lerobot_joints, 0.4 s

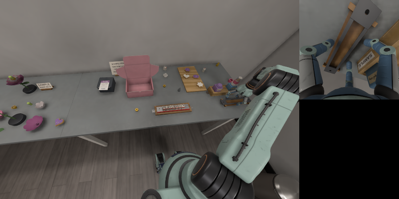R joints 50 60 57 6 59 -54, 407 -512 32, -1 0 -100, 100 2 -1, 83, tips 0 -50 146, 43 25 147, -43 25 147. Torso joints 283. Base. Head -6 57. Camera 41 203 700, 54 -5 -84, -10 -100 0
{"j1.pos": 49.8, "j2.pos": 60.2, "j3.pos": 56.7, "j4.pos": 6.1, "j5.pos": 58.6, "j6.pos": -53.8, "grip.pos": 58, "thumb_x.pos": 0.0, "thumb_y.pos": -49.6, "thumb_z.pos": 146.4, "index_x.pos": 42.7, "index_y.pos": 24.7, "index_z.pos": 146.9, "middle_x.pos": -42.6, "middle_y.pos": 24.8, "middle_z.pos": 146.5, "t1.pos": 282.8, "forward.pos": 0.0, "left.pos": 0.0, "turn_left.pos": 0.0, "pan.pos": -5.6, "tilt.pos": 57.4}

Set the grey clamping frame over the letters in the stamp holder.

{"j1.pos": 49.7, "j2.pos": 61.1, "j3.pos": 56.7, "j4.pos": 6.2, "j5.pos": 57.5, "j6.pos": -53.8, "grip.pos": 55, "thumb_x.pos": 0.0, "thumb_y.pos": -44.6, "thumb_z.pos": 146.4, "index_x.pos": 38.8, "index_y.pos": 22.3, "index_z.pos": 146.9, "middle_x.pos": -38.6, "middle_y.pos": 22.3, "middle_z.pos": 146.5, "t1.pos": 282.8, "forward.pos": 0.0, "left.pos": -0.1, "turn_left.pos": 0.0, "pan.pos": -5.6, "tilt.pos": 57.4}
